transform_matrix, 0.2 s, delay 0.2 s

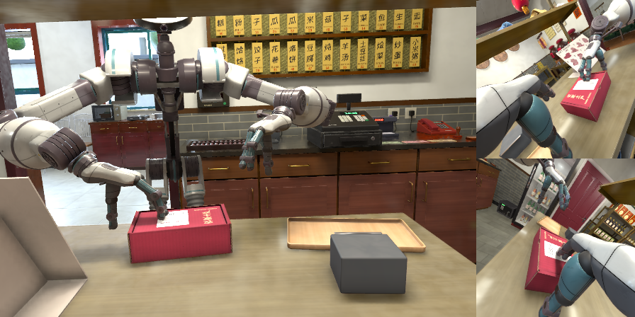R 737 -103 75, 9 24 -97, 33 91 25, 119, tips 21 -13 152, 30 130 154, 6 130 154. L 703 229 175, 25 -23 -94, -70 63 -34, 119, tips 21 14 152, 30 -129 154, 6 -130 155. Base. Camera 1620 1 386, -96 18 -19, 19 98 -4
right matrix: -0.940 0.329 0.086 0.737 0.340 0.910 0.238 -0.103 0.001 0.253 -0.967 0.075; gripper: 0.119; thumb: 0.021 -0.013 0.152; index: 0.030 0.130 0.154; middle: 0.006 0.130 0.154
left matrix: -0.665 -0.704 0.250 0.703 -0.747 0.625 -0.225 0.229 0.002 -0.337 -0.942 0.175; gripper: 0.119; thumb: 0.021 0.014 0.152; index: 0.030 -0.129 0.154; middle: 0.006 -0.130 0.155
base: 0.000 0.000 0.000

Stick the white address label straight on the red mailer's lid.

right matrix: -0.940 0.329 0.086 0.738 0.340 0.910 0.236 -0.103 -0.001 0.251 -0.968 0.068; thumb: 0.021 -0.014 0.152; index: 0.030 0.130 0.153
left matrix: -0.665 -0.704 0.250 0.703 -0.747 0.625 -0.225 0.230 0.002 -0.337 -0.942 0.175; thumb: 0.021 0.013 0.152
